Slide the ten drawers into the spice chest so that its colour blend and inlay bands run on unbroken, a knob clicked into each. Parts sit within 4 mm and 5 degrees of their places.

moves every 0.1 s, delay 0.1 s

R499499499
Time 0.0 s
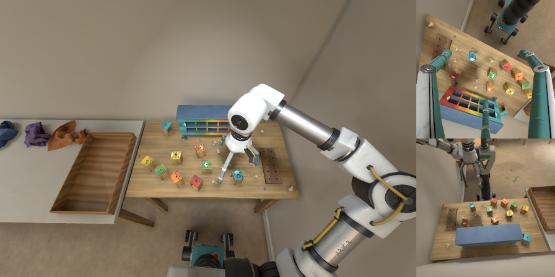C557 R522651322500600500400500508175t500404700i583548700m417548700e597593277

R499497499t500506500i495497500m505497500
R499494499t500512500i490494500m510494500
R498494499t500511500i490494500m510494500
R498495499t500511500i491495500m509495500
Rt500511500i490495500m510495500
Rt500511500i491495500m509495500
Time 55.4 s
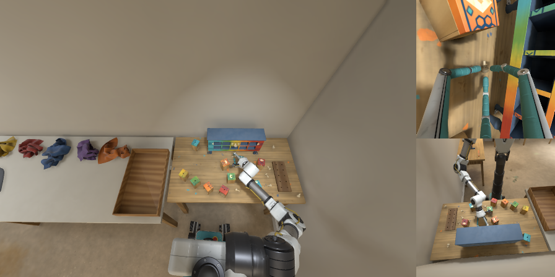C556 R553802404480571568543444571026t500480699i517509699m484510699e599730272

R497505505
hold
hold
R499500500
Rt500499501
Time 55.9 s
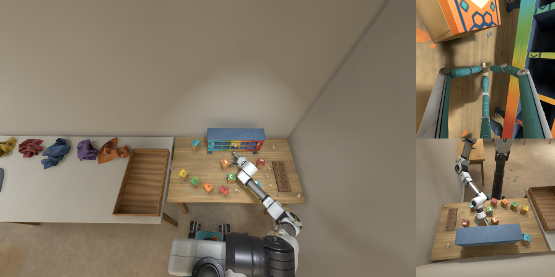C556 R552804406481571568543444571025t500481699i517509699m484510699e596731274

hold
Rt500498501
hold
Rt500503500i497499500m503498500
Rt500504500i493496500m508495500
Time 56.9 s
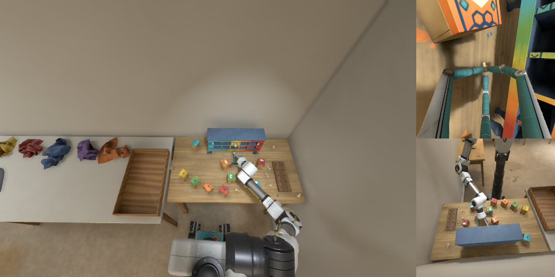C556 R552805406481571568543444571015t500486699i512507699m488507700e596731274

hold
Ri492497497
hold
Rm508495497
hold
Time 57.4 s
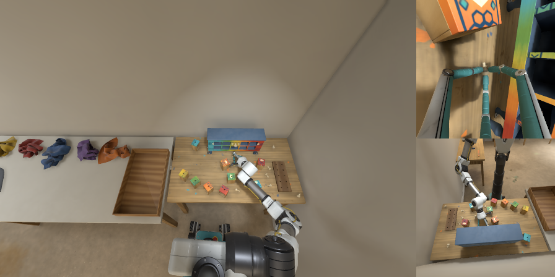C556 R552805406481571568543444571014t500486699i512507699m489507700e596731274

Rt500506498
R501498497m509495496
R503498493i492496497
R508498485
R514498476
R520498467
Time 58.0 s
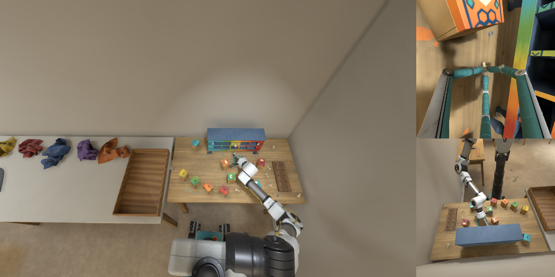C556 R553804404481571568543444571014t500487699i512507699m489507699e598731272

R524498460t500506498i491496497m510494496e529489466
R524498460e528488466
R521499465e524488470
R515500474i490496497e516491478
R508500484e510494486
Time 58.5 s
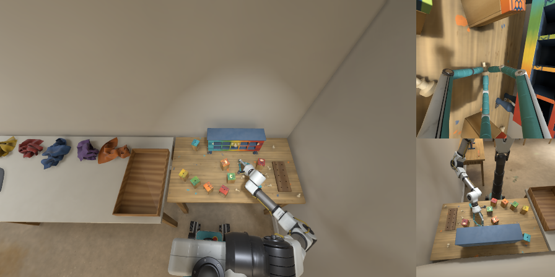C556 R563804390481571568543444571014t500487699i512507699m489507699e608727259

R504499492e505496493
Re503498497
hold
hold
Rt500504499i494497498m507496498
Rt500501500i499499500m502499500
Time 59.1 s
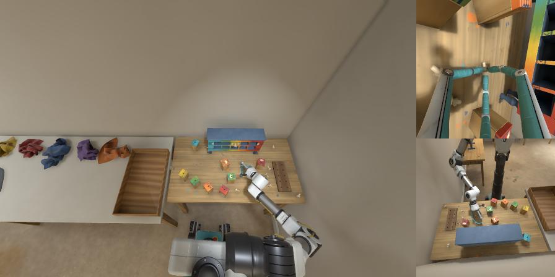C556 R565805386481571568543444571014t500487699i512507699m489506699e610726255

Rt500499500i501500500m499500500
Rt500498500i501501500m499501500
Rt500498500i501501500m498501500
Rt500498500i502501500
Rt500493500i506503500m494504500
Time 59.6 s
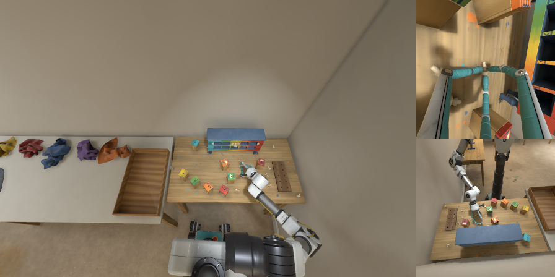C556 R565804386481571568543444571018t500484699i513508699m487508700e610726255

Ri506504500m494504500
Rt500493501i505503500m495503500
Rt500493501
R499499498t500493502
R500497496t500492502
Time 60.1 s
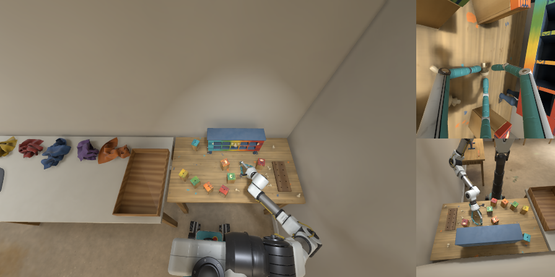C556 R565804386481571568543444570032t500480698i520512699m480512700e610726255

R501494493499501501500t500492502
R502487490497504504500
R503478489494508509500t500495501
R503466490490515517500t500501500
R505459492485522524500t500504499
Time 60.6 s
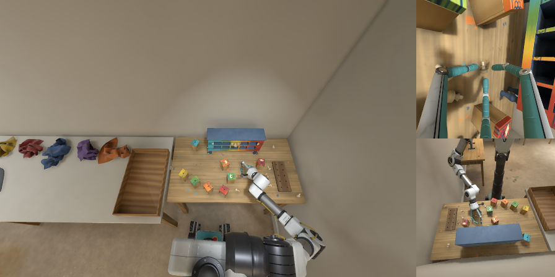C556 R566801383480572567549448570038t500471700i521512699m480512700e613724253

R504458495480528531500t500504499e519478507
R504460498476533534500e515481512
R503468500474536535500t500501500e508487514
R503476500472538533500
R503488500470539531500
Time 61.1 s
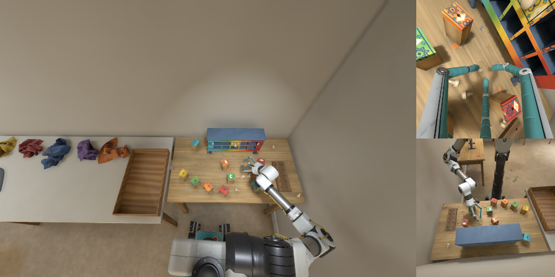C556 R568785381473579555587497548035t500476700i521512699m480512700e619717256

R503499500469540530500
R503512501469540528500
R503520501469539525500
R503523501471536520500
R502522500475530515500
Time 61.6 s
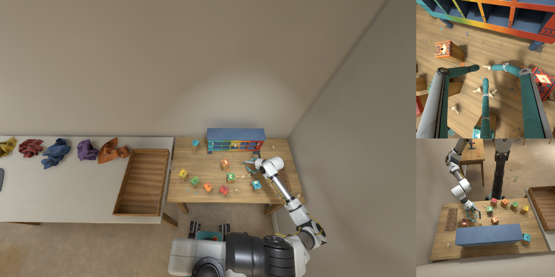C556 R569787380463585536587546483035t500476700i521512699m480512700e613720263

R501517499482522510500
R500512499488514506500
hold
hold
hold
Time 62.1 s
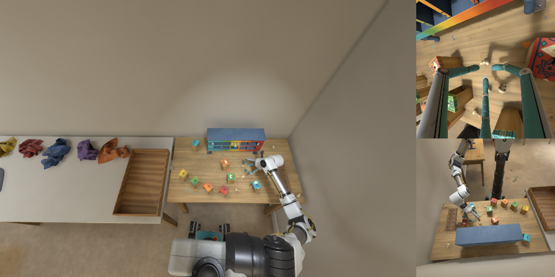C556 R570794379458587526568549445035t500476700i521512699m480512700e608724269

hold
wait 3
R498502501500502500500t500501500m501499500
R497507505500503500500t500505499i494497499m506496498
R494514509500505500500t500502500i498499500m502499500
R492519513500506500500t500503499i497498499m504498499e487507509
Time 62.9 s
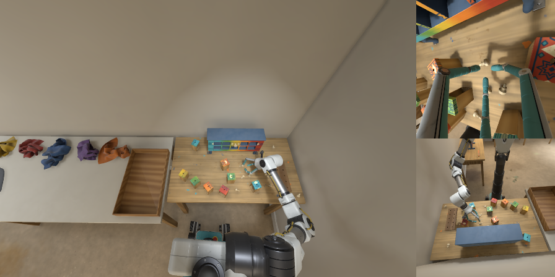C556 R570796381459587526566548443028t500479699i518510699m483510699e607724270

R490522513500506500500t500499501i501501501m498501501e486508510
R490521511
R492516507
R494510504
hold
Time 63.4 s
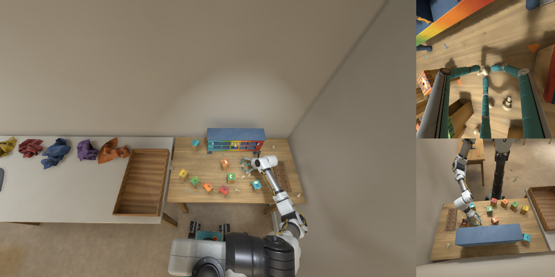C556 R566804386460587529563548439030t500478700i518511700m482510700e601727273

hold
hold
Rt500504500i498499501m503498500
Rt500510500i493497501m508496500
Rt500503499i499500500m502499499
Rt500507497i492496497m508495497
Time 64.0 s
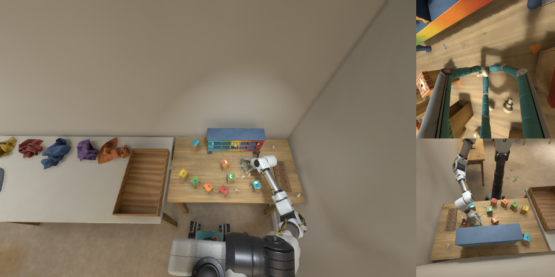C556 R566805386461587529563548439021t500483700i514507700m485509700e600728274

Rt500509497i489494496m511493496
Rm511494497
Rt500506499i491495497m508497498
Rt500504499i492496498m506498499
Rm506498498
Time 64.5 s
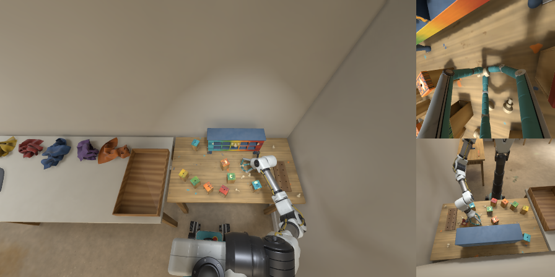C556 R566805386461587529563548439014t500487699i513507699m488506699e600728274

hold
Ri492496497m507498498
R499498499
R499495497
R500490494
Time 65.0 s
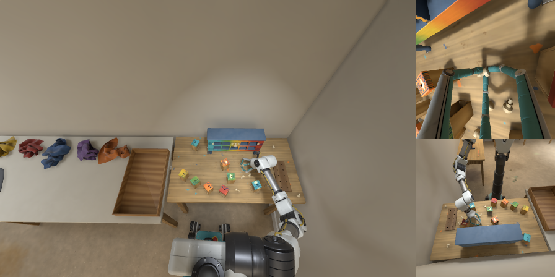C556 R566805386461587529563548439014t500487699i513507699m488507699e600728274

R501483490
R502476487
R502470484
R503466481
R503464480
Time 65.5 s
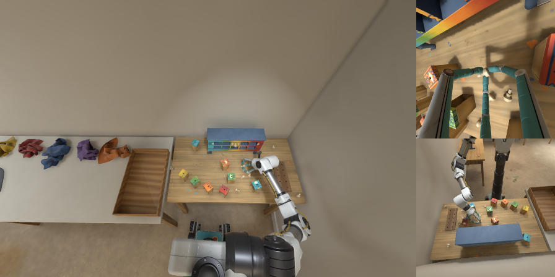C556 R567798382461587529563548439015t500487699i513507699m488507699e604726269

R505463481503498499500
R508461485508493497500
R513460489515486493500i492495497m507499498e529479475
R519457495524478489500
R525459499531472484500i491495496m508498497
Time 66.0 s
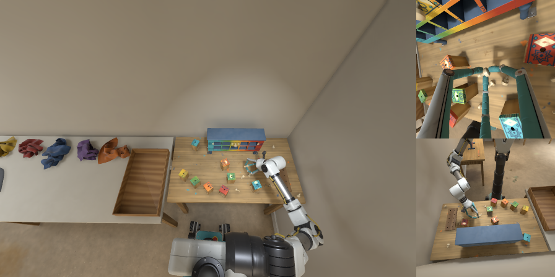C556 R570782376462586534568551448015t500487699i513507699m488507699e614721260

R529462503537467479500t500506498i489494496m509497497
R531471506540466473500i488494496m510496497
R531481507541466469500
R531493508540468466500
R532504508539470463500
